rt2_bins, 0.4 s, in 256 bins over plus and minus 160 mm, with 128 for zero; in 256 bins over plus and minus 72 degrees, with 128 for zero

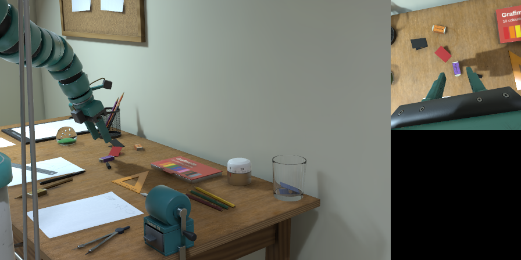R 559 -634 79, 4 -41 -91, -99 -10 0, 50. Camera -767 51 454, 77 -60 -24, -62 -79 -2

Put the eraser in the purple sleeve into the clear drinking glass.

0 128 126 89 128 128 128 159
